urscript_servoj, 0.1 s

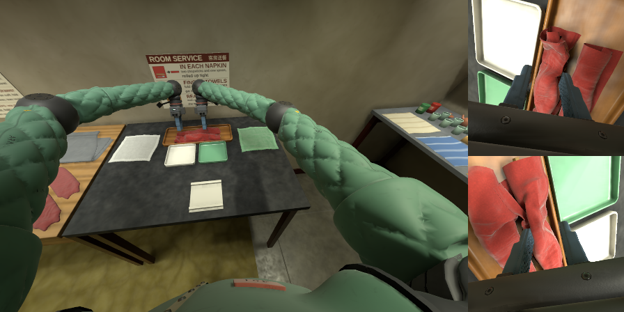R joints 79 4 -83 47 95 -104 -45, 920 70 892, -42 0 -91, -91 1 42, 36. L joints 89 26 -104 61 109 -97 -57, 920 212 895, -42 0 -91, 91 -1 -42, 37. Torso joints 681. Base. Head -7 46. Camera 149 -7 1441, 68 -9 -73, -12 -99 0
servoj([1.3758, 0.0675, -1.4518, 0.8146, 1.6527, -1.8215, -0.7863]) # right
rq_move(172) # right
servoj([1.5451, 0.4609, -1.8152, 1.0638, 1.9075, -1.6935, -0.9990]) # left
rq_move(168) # left
set_torso([0.681])
set_base([0.000, 0.000, 0.0000])
set_head([-0.1217, 0.7997])

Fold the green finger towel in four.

servoj([1.3812, 0.0735, -1.4514, 0.8309, 1.6479, -1.8166, -0.7770]) # right
servoj([1.5666, 0.4672, -1.8405, 1.0819, 1.9240, -1.6704, -0.9963]) # left
set_head([-0.1229, 0.7996])
